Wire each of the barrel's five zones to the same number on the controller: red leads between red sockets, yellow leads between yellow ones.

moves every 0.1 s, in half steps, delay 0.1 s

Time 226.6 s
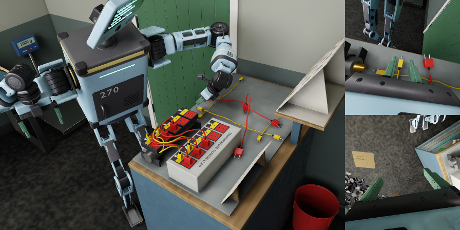C537 R366660455500600500585500552110e299640467 L511719561450577540563500578030e544652611

hold
hold
hold
L499514498498502496500
L500528500498504494500
L500536500
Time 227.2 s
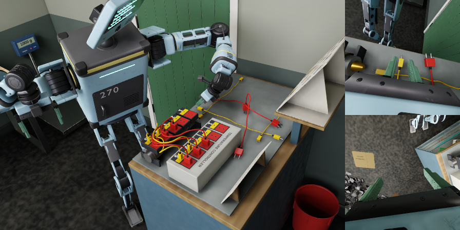C537 R366660455500600500585500552110e299640467 L511722560452578540564500577030e545653611

L500536500497502499500
L500528500
L500520500
hold
hold
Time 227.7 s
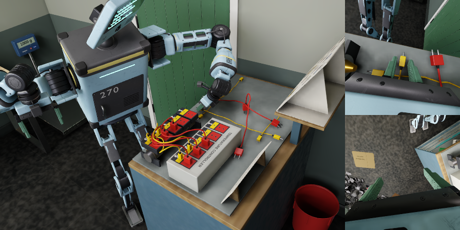C537 R366660455500600500585500552110e299640467 L511729560454579539565500576030e545654609

L500500500500500500470
hold
hold
hold
hold
